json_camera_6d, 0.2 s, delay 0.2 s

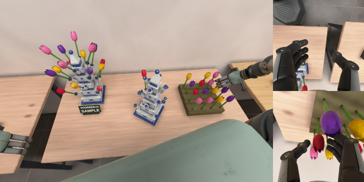R 593 -62 829, -18 21 96, -91 34 -24, 44, tips 0 -31 145, 23 30 146, 0 30 147, -23 29 146. L -502 237 502, -1 56 83, -100 2 -2, 55, tips 0 38 145, 23 -36 147, 0 -36 147, -23 -36 147. Base. Head -19 55. Camera 824, 0 -57 -82
{"right": {"position": [0.593, -0.062, 0.829], "rotation": [0.375, 0.918, -0.133, -0.910, 0.336, -0.244], "gripper": 0.044, "thumb": [0.000, -0.031, 0.145], "index": [0.023, 0.030, 0.146], "middle": [0.000, 0.030, 0.147], "ring": [-0.023, 0.029, 0.146]}, "left": {"position": [-0.502, 0.237, 0.502], "rotation": [0.034, 0.826, -0.563, -0.999, 0.024, -0.025], "gripper": 0.055, "thumb": [0.000, 0.038, 0.145], "index": [0.023, -0.036, 0.147], "middle": [0.000, -0.036, 0.147], "ring": [-0.023, -0.036, 0.147]}, "base": [0.000, 0.000, 0.000], "head": [-0.330, 0.967]}

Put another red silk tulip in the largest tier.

{"right": {"position": [0.593, -0.062, 0.828], "rotation": [0.375, 0.918, -0.133, -0.910, 0.336, -0.244], "gripper": 0.029, "thumb": [0.000, -0.023, 0.145], "index": [0.023, 0.022, 0.146], "middle": [0.000, 0.021, 0.147], "ring": [-0.023, 0.022, 0.146]}, "left": {"position": [-0.502, 0.237, 0.501], "rotation": [0.034, 0.826, -0.563, -0.999, 0.024, -0.024], "gripper": 0.056, "thumb": [0.000, 0.038, 0.145], "index": [0.023, -0.036, 0.147], "middle": [0.000, -0.036, 0.147], "ring": [-0.023, -0.036, 0.147]}, "base": [0.000, 0.000, 0.000], "head": [-0.330, 0.967]}
